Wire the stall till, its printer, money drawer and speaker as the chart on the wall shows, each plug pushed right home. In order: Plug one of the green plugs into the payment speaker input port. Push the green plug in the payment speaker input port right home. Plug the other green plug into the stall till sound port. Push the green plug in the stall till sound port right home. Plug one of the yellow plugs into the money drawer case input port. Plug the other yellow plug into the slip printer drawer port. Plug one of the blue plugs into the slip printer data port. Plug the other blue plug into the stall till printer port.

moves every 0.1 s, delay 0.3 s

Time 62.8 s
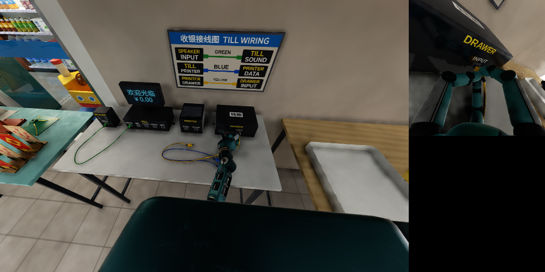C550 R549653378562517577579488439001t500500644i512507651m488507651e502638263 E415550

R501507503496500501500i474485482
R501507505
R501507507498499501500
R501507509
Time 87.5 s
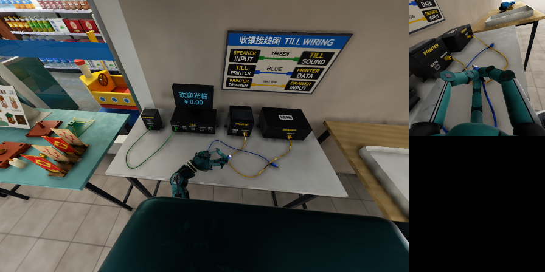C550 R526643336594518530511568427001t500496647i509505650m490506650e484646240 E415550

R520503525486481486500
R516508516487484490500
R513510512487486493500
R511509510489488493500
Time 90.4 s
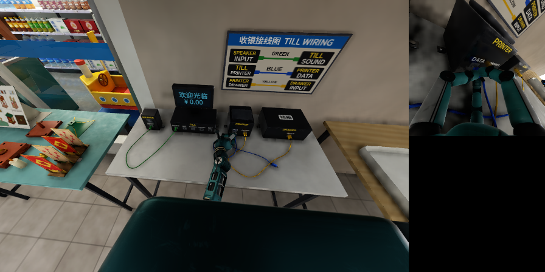C550 R543653379563515576578489438001t500496646i509505650m490506650e499639261 E415550

R501506504497500500500
R501506504498500500500
hold
hold
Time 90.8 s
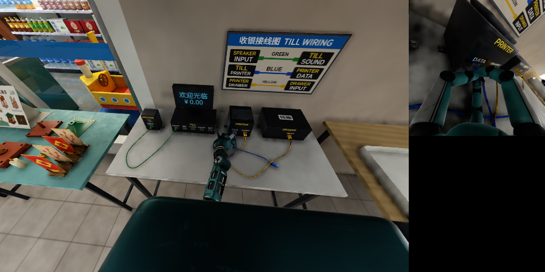C550 R544653380563517576578488438001t500496646i509505650m490506650e499638263 E415550

R500507504
R500508505498499501500
R501508506
R501507508
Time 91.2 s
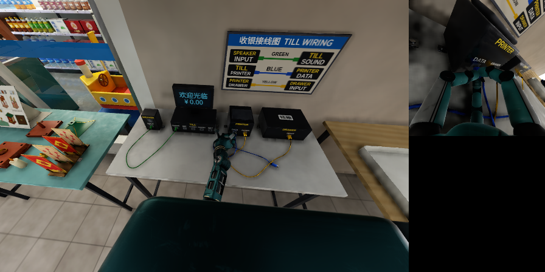C550 R544653380563517576578487438001t500497646i509505650m490506650e499638263 E415550

R501507509
R501507510
R501507510
R501507510
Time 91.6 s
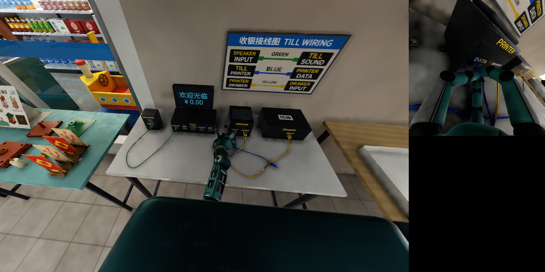C550 R544654381563518576578487439001t500497646i510506651m490506650e500638265 E415550

R502507510
R502507511
hold
hold
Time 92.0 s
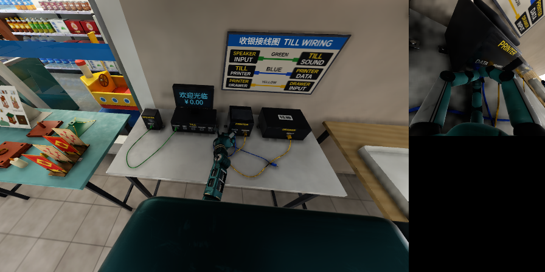C550 R544654382563518576578487438001t500497646i510506650m490506650e500637267 E415550

hold
R501504506
R500502502t500507496
R500501500t500502499i483490488m517490489
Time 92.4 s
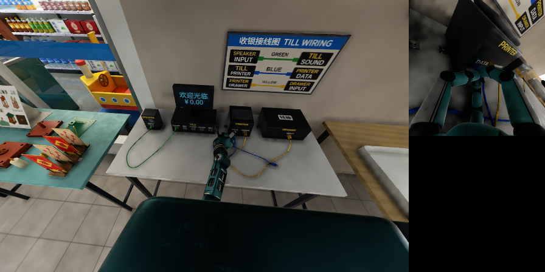C550 R544654383563518576578487438000t500498645i510506651m490506650e500637267 E415550

R500500500500500500500t500491504i496498497m504498498
R500500500t500484507i506504502m494503502
R499499499t500484506i508504502m493504502
R495498494i508505502m493504502
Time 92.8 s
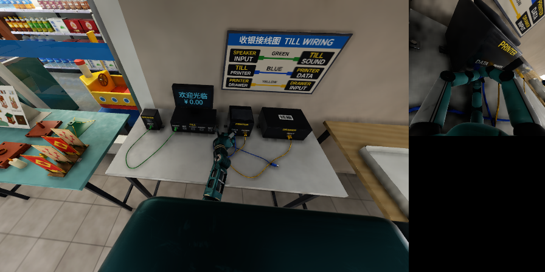C550 R543653380563519576578487439001t500497646i510506651m489506650e499638264 E415550

R490498488i504502501m495503501
R487497483m498501500
R487497481i499500500m501500500
R490498484t500501500
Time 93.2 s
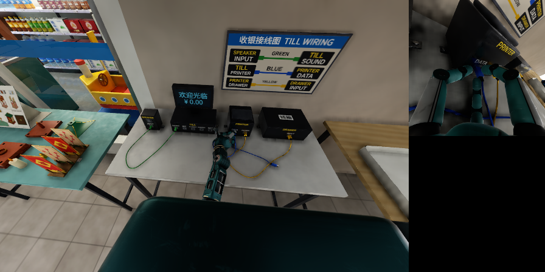C550 R542652379563518576578487439023t500480652i518510653m483510653e499638262 E415550

R493500489
R497501494
hold
hold
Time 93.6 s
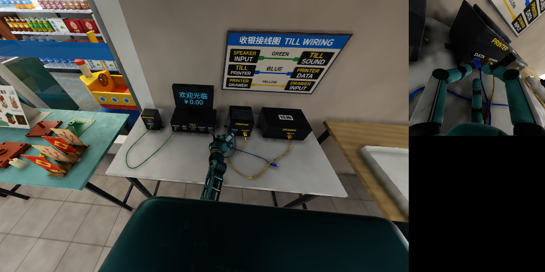C550 R537651372563518576578487439024t500480653i517510653m482510653e495642255 E415550

hold
R505488491505503504500
R512476484511507509500
R520480485516512513500
R525490490520515514500
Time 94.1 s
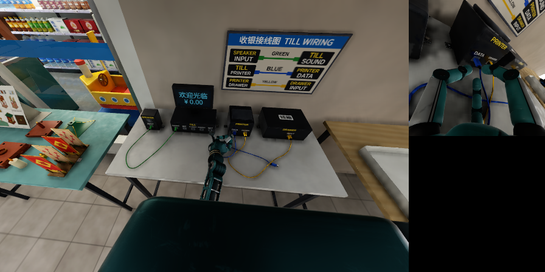C550 R536650370563518576578488438023t500480653i517510653m483510653e495642253 E415550

R523498494518515512500
R518500497515513510500
R514499498513512508500
R513500496512512507500
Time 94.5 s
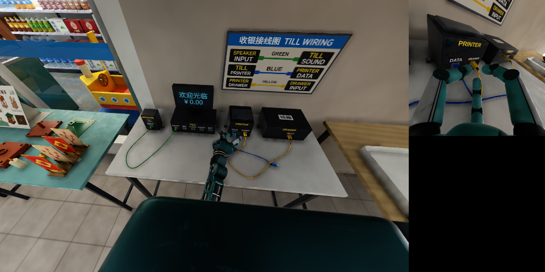C550 R546643364573513567564519426023t500481653i517510653m483510653e494643250 E415550

R512500496513512507500
R512501496514513508500
R515501495516515511500
R519501492518518513500
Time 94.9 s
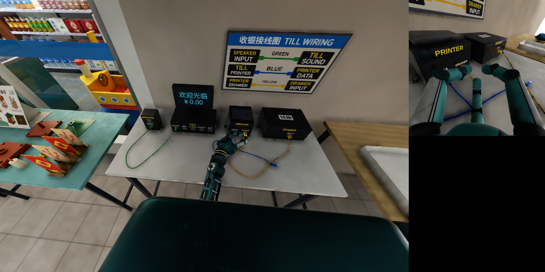C550 R552642362583511555546541422023t500481653i517510653m483510653e494642253 E415550

R521503490519520515500
R522505488520521517500
R522507487520522517500
R522509486519522517500
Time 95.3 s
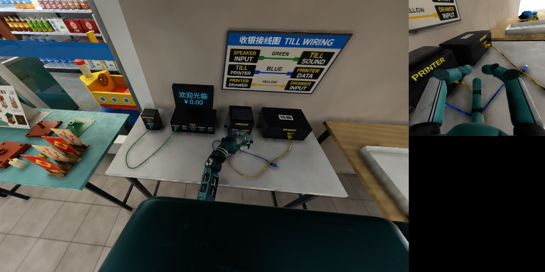C550 R560642359592514537519566428023t500481653i517510653m483510653e495640260 E415550

R520509485519523517500
R518509485519523516500
R518509486519523516500
R518509486518522515500
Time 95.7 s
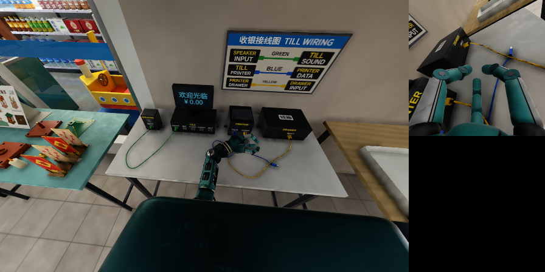C550 R569645352594531513479585451023t500481653i517510653m483510653e497634271 E415550

R516509487517520514500
R514508489514518512500
R510505492510513509500
R506503495506508506500
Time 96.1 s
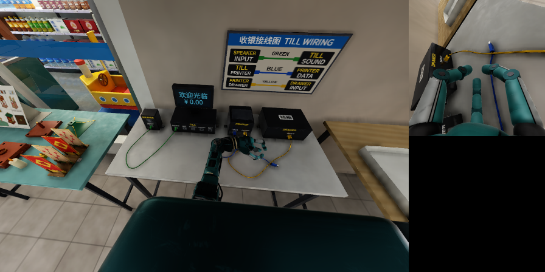C550 R577649345586551495449585488023t500481653i517510653m483510653e501625282 E415550

hold
hold
hold
R509499486501502508500
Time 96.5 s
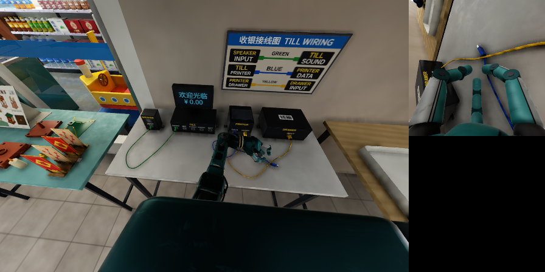C550 R580652342578562489439579509023t500481653i517510653m483510653e505618288 E415550

R517498471503504517500
R520497462504504523500
R520497460505504524500
R517506466504503519500
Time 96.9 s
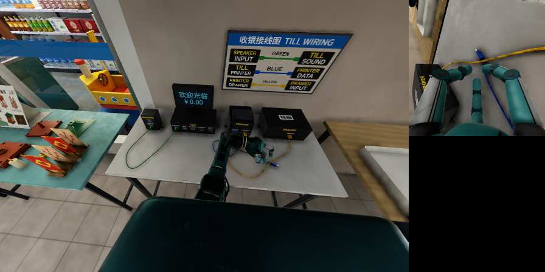C550 R583651338572568487433573512023t500481653i517510653m483510653e507620286 E415550

R512516477502501512500
R503520489500500506500
R496517501500500502500
R488511512
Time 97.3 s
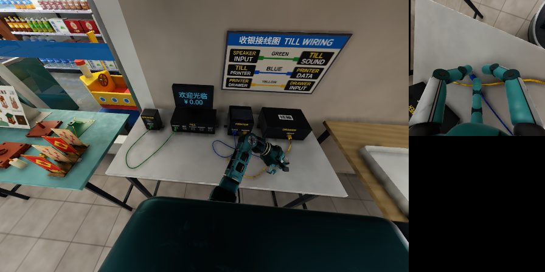C550 R589653323547587490415548519023t500481653i517510653m483510653e514625277 E415550

R483504519
R480502521
R480502521
R481501519
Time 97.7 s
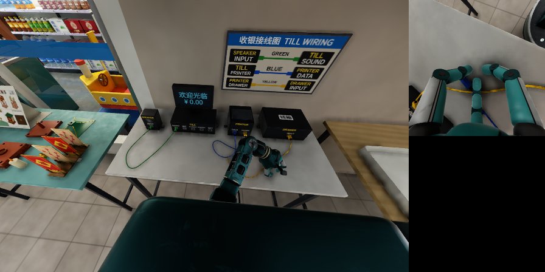C550 R587659325544589490413545519023t500481653i517510653m483510652e514626276 E415550

R483500516
R489496510
R497491506500500498500
R503487506499498490500
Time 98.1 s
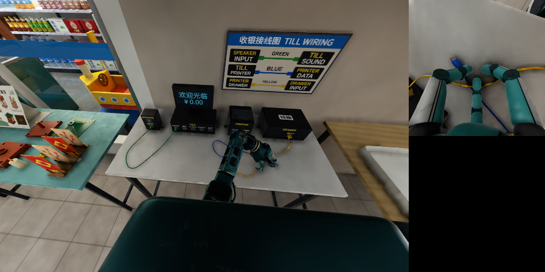C550 R578659333544589490413546519022t500481653i517510652m483510652e511623282 E415550

R505486509497496482500
R505491511496494478500
R505497511496494477500
R504501509497495482500
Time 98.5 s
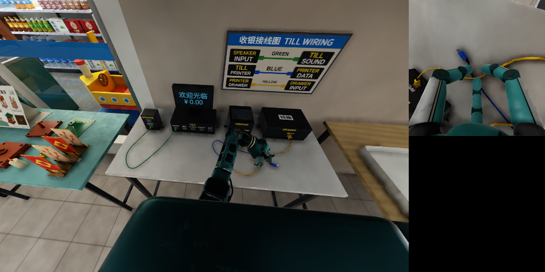C550 R578654337553584490418554517022t500481653i517510652m483510653e509621284 E415550

R503501507498497488500
R502501504499498494500
R500501501500499498500
hold
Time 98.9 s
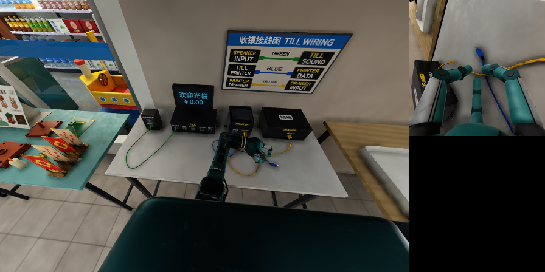C550 R580651341576564491436577508023t500481653i517510652m483510653e505622285 E415550

R500501499
R502502498
R511505491500501499500
R520508483500502498500
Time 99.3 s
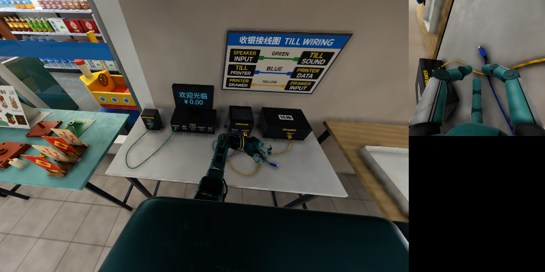C550 R580651342578561491439579506023t500481653i517510652m483510653e505621285 E415550

R522510482500502498500
R518510486500502498500
R512512491
R507512496t500502500i498499500m502499500
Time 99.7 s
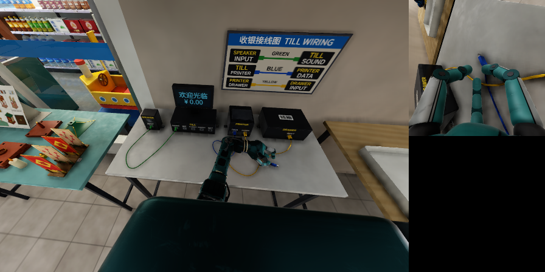C550 R586653337579560490440580508023t500481653i517510652m483510653e507623283 E415550

R503509499t500504498i495497498m505497498
R501505500t500502500i498499500m502499500
R500503499t500502499i497498499m503498499
R500503499t500509496i489494494m511494494
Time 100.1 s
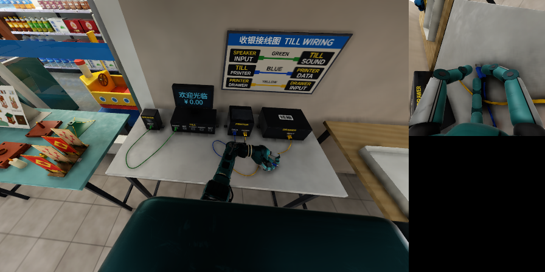C550 R591658333580559489442581508020t500482653i516509652m484509653e510623282 E415550

Rt500501500i500500501m500500501
R500502500t500504499i494496497m506496497
Rt500509496i485491491m515491491
R499503500t500518490i475486482m524486482
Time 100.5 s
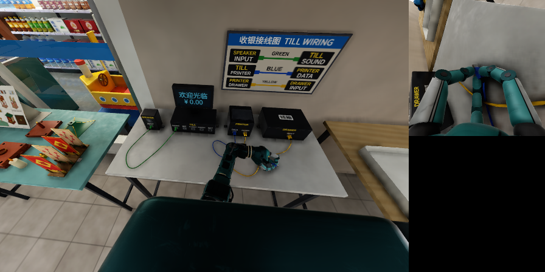C550 R591659333580559489442581508008t500488650i511506650m489506650e510622282 E415550

Rt500515491m524486483
R500501500
R500498500i476486483
R500495500
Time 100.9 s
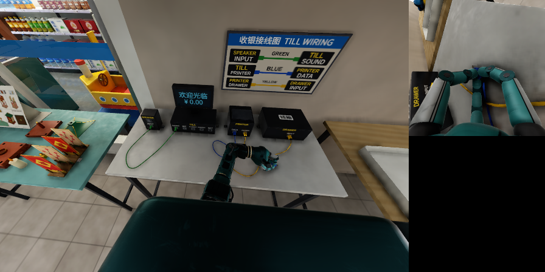C550 R591659333580559489442581508003t500494648i510506650m490506650e510622282 E415550

R500489500
R500485500
R500487500i476486482
R500491500
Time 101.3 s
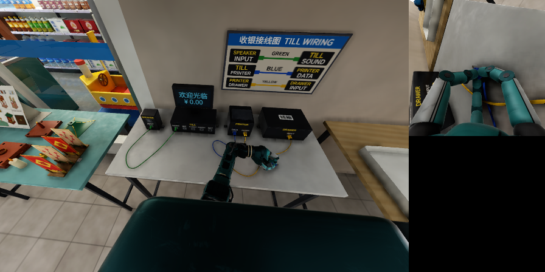C550 R591657333580559489442581508002t500494648i510506651m490506650e510623282 E415550

R500496500500500499500
R500499500
hold
hold
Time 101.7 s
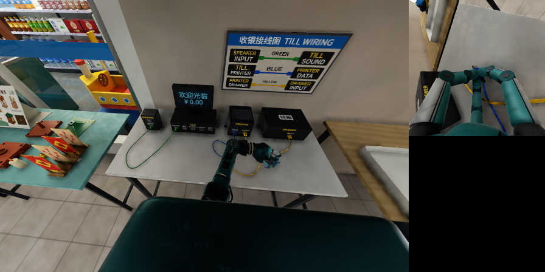C550 R591652333580559489442581508002t500494647i510506651m490506650e509624281 E415550

R492502483498499499500
R482502466496497498500
R473502456495495496500
R467500456494494495500
R460501460493494495500
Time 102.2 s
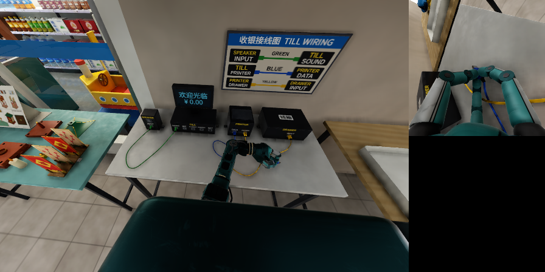C550 R590652330581558489442581507002t500494647i510506651m490506650e508627277 E415550

R455501467493494495500
R450501476492493495500
R446500485491493495500
R445499495490492494500
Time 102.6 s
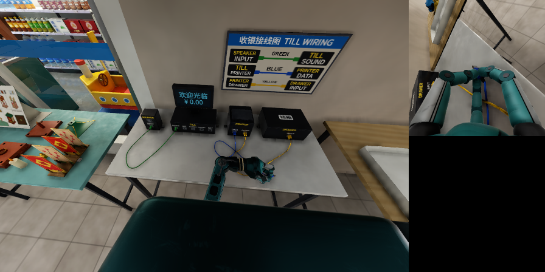C550 R576652313585552491447585495002t500494647i510506651m490506650e496642255 E415550

R445497504489490492500
R446496512487488491500
R449495520485487491500
R454493529483485490500
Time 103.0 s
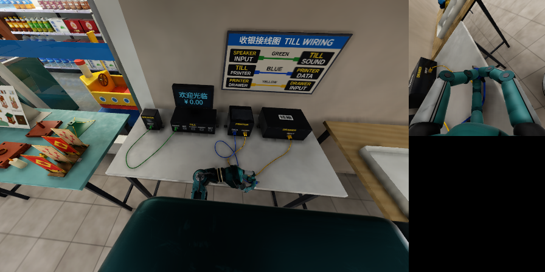C550 R553651306589545495456587478002t500494647i510506651m490506650e488646239 E415550

R461491538482483489500
R473490546481482488500
R485490549481481487500
R498490544482479485500
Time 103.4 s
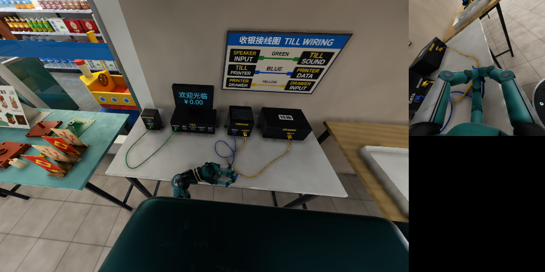C550 R531647314595531506475584453002t500494647i510506651m490506650e485646238 E415550

R509491536484477483500
R515493524486476482500
R518497515486476481500
R518501512485479484500
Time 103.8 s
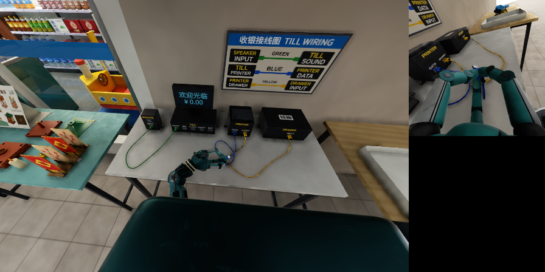C550 R524642334595516525507569428002t500494647i510506651m490506650e484646242 E415550

R517503513485482488500
R514502513486485491500
R513502512486487493500
R512499514485487492500
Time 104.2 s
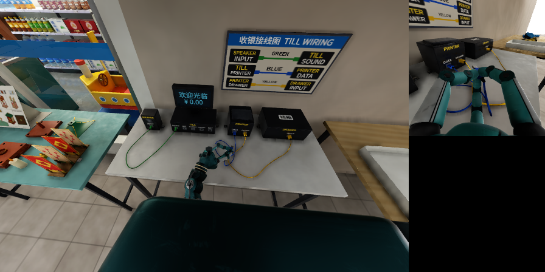C550 R531639343585501553547545424002t500495647i510506651m490506650e487647233 E415550

R512498516483488491500
R511500518482490490500
R509501518482493490500
R506502514485497493500
